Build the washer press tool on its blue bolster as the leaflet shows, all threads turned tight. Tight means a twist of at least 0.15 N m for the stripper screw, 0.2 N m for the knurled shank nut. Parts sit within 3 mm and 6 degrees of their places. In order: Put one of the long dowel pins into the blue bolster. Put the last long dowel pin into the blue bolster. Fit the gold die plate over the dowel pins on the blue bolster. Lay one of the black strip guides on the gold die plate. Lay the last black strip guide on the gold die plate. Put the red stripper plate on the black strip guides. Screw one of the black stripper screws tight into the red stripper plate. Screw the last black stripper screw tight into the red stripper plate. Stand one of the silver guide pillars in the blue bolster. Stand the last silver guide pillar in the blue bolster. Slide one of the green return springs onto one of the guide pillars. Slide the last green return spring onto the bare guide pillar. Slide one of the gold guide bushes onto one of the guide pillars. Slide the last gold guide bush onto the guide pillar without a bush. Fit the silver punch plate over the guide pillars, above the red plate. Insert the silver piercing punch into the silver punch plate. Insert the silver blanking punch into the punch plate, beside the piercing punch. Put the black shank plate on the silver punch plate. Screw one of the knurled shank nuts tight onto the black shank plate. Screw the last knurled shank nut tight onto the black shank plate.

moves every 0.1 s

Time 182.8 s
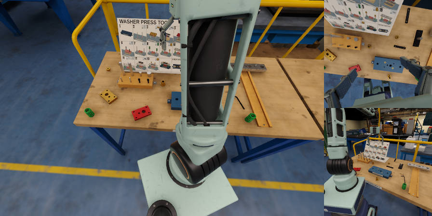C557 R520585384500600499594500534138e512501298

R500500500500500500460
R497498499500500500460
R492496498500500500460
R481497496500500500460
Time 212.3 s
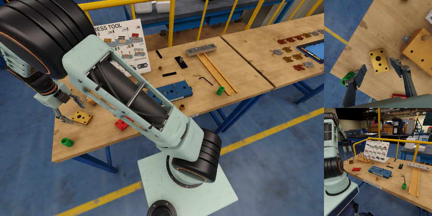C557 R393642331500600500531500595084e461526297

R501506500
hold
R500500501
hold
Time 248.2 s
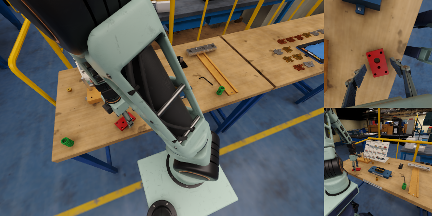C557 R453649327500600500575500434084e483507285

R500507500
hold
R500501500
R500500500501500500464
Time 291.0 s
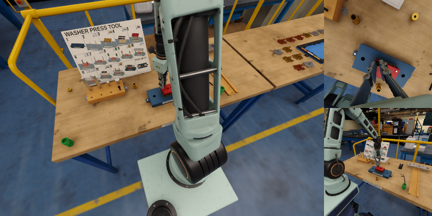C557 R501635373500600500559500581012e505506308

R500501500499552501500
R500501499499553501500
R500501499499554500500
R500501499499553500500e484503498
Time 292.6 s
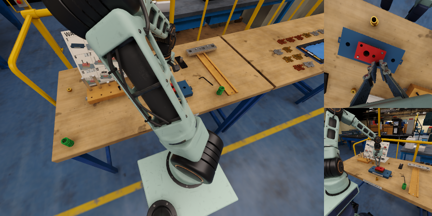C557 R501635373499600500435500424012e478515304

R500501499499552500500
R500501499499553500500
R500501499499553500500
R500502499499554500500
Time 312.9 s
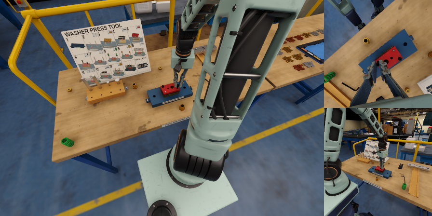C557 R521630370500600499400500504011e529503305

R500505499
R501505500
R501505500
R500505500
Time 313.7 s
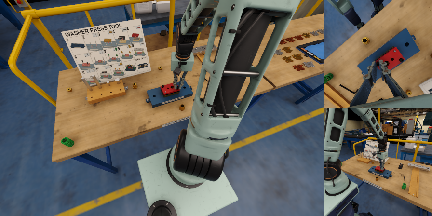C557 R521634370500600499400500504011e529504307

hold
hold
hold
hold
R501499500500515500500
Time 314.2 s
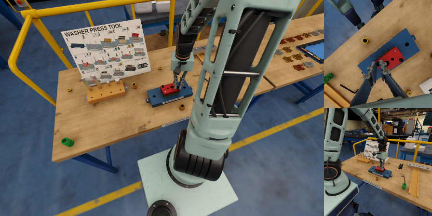C557 R521633370500600499400500504011e529504306

R501499500500530500500
R500500500499541499500
R500500500499549499500
R500500500500552499500
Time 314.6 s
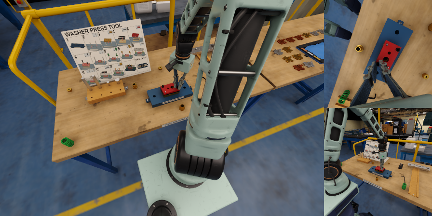C557 R521633370500600498419501559011e527504307

R500500500500553499500
R500500500500553500500
R500500500499554500500
R500500500499553500500
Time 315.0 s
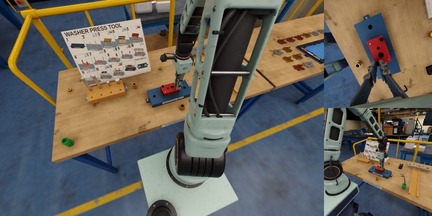C557 R521633370499600498486502599011e523504307

R501500500500552499500
R500500500500553499500
R500500500499554499500
R500500500499554500500
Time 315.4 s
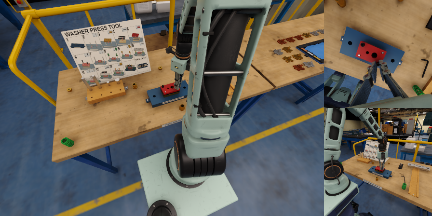C557 R521633370500600498561502579011e520504307

R500500500500553500500
R500500500500552499500
R500500500499552499500
R500500500499553500500
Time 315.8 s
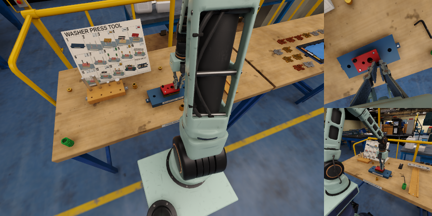C557 R521633370500600498599501512011e516504307

R500500500500553500500
R501501499500553499500
R500501500500553499500
R500500500500554500500
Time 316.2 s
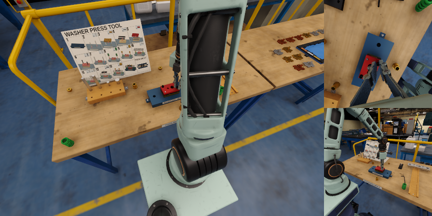C557 R522633370500600499578499437011e512504307

R500500500500552500500
R500500500499554500500e486502500
R500500500500553499500
R500500500500553499500
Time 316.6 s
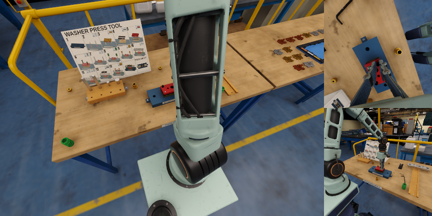C557 R522633370499600499509499400011e507505307

R500500500500552499500
R500500500499553500500
R500500500500553500500
R500500500500553499500
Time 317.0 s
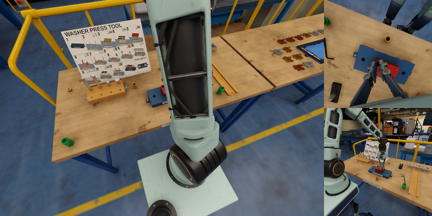C557 R522633370499600499435499424011e502506307

R500500500499553499500
R500500500499554499500
R500500500500553499500
R500500499500553499500e474510502
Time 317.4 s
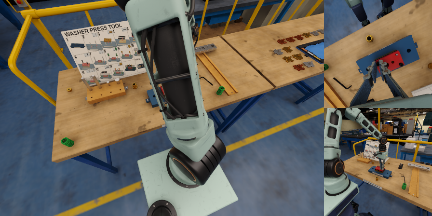C557 R521633370500600498400499494011e494509308

R500501499499551499500e461520505
R500500499499542499500e457525506
R500501499499529498500e456530507
R500500499500516499500e467524505
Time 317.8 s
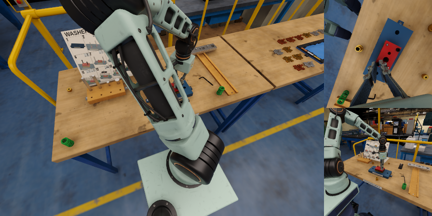C557 R521633370499600498416500554011e477519310

R500500499500505499500
hold
hold
R500500499499485500511e497503502
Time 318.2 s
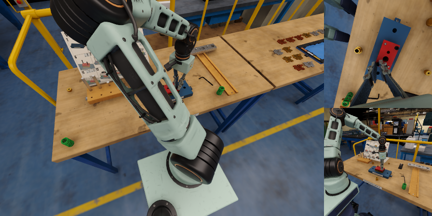C557 R521633370500600499418500558011e474522310

R500500499500470500500
R500500500500458500500e512490498
R501500500500450500500
R500500501500447500500e528480495
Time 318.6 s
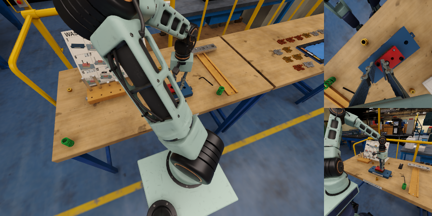C557 R521634370500600498400500502022e478518310

R500500500500447501500
R501499500500447501500
R500499500501447501500
R499500500501447501500
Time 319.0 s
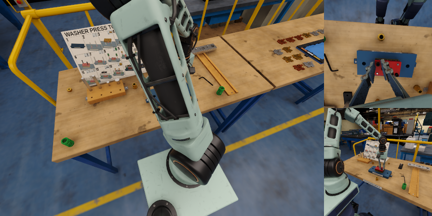C557 R522634370500600499429499430022e490511308

R500500500500447500500
R500500500500447500500
R500499501501447501500
R500499500500446501500
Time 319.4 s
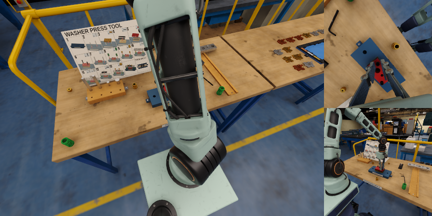C557 R521634370500600499502499400022e499507307

R500500500500447500500
R500501500501447500500
R501500499500446501500
R501500500500447500500
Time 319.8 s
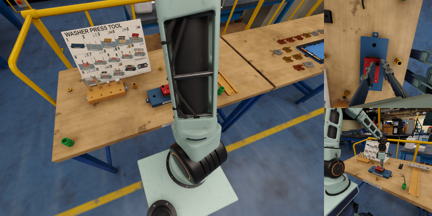C557 R522634370499600499573500431022e506505307

R500500501500446500500
R499500500500447501500
R500500500500447501500e508499499
R500500500501447500500
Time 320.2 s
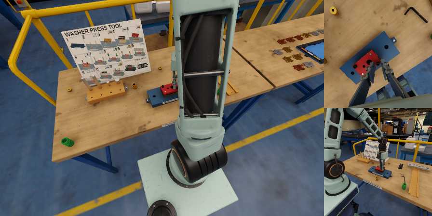C557 R521634370499600499600501505022e511505307

R500499500501446500500
R500499500500446500500
R500500500500446500500
R500501500500447501500
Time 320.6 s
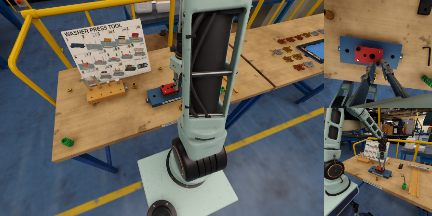C557 R521633370499600499566501575022e515504306

R500500499500446501500
R500500500500448500500
R500500500500448500500
R500500500500447500500
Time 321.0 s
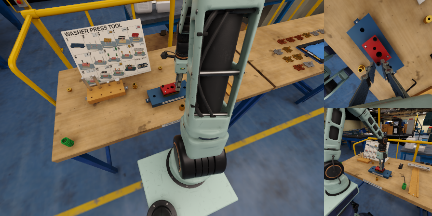C557 R521633370500600498491502600022e519504307

R501500500501446501500
R500500500501446501500
R500500500500448500500
R500500500500447500500
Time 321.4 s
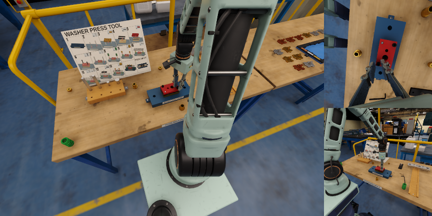C557 R521633370500600498422501563022e522504307

R500500500500449500485
R500500500500461500500
R500500500500474501500
R501500499500483501500e515500500
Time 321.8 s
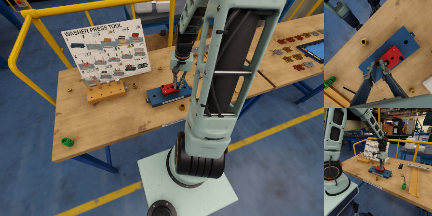C557 R521633370500600498400500508012e525504307

R501500500500491500500
R501500500500497500500
hold
hold
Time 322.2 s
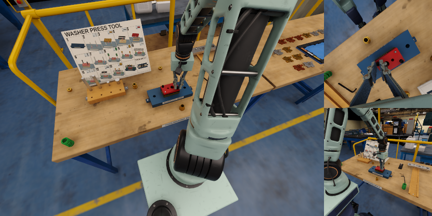C557 R521634370500600498400500499012e529504307

R501500500500515500500
R501500500500531500500
R501500500500543499500
R501500500500550499500
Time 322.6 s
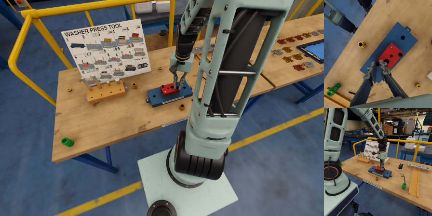C557 R521634370500600498407500537012e527504307

R501500500500554499500
R501500500499555499500
R501500500499554499500
R501500500499555498500
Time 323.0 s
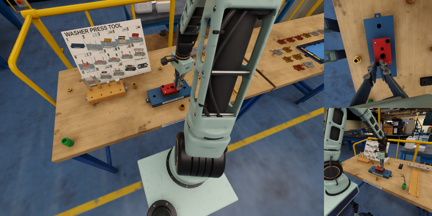C557 R521634370499600498462501592012e524504307

R501500499500554498500
R501500499500554499500
R502500499499554499500
R501500499499554499500
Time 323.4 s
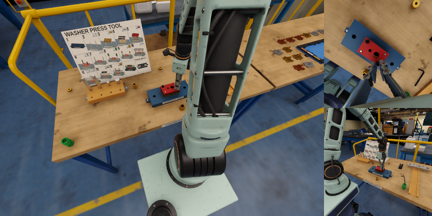C557 R521634370500600498540502591012e520504307

R501500499500554499500
R501500499500554499500
R501500499499555499500
R500500500499554500500
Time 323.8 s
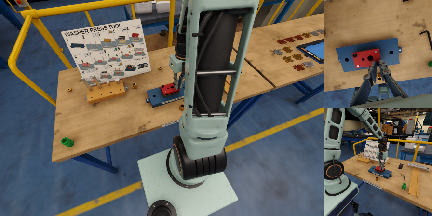C557 R521634370500600498594501534011e516504307

R501500500500553500500
R501500500500553499500
R501500500500554499500
R501500500500553499500
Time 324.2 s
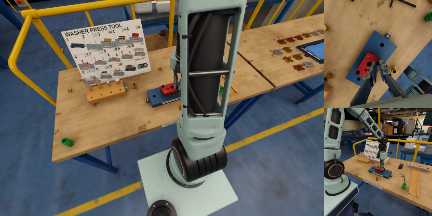C557 R521634370499600498590500456011e513504307

R501500501500553499500
R501500500499553499500
R502500500499554499500
R502500500500553498500
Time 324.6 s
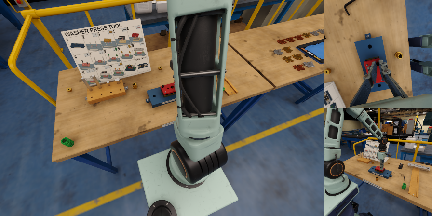C557 R521634370498600498530499405011e508505307

R502500500500553498500
R502500500499554499500
R502500500499553499500
R502500500499553498500
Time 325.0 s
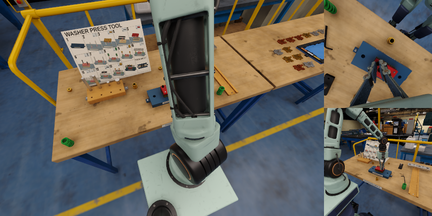C557 R521634370499600498452498412011e503506307

R502500499500553498500e479506501
R502500499500553499500
R502500499499554499500
R501500499499554499500
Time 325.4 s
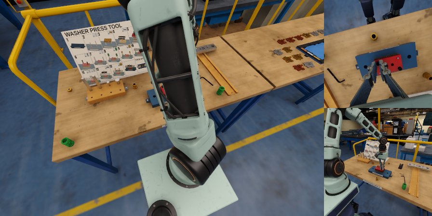C557 R522634370499600499404499473011e495509308

R501501499499554498500
R501501499499551498500e466519504
R501501499499543499500e460524505
R501501499499531499500e456530507
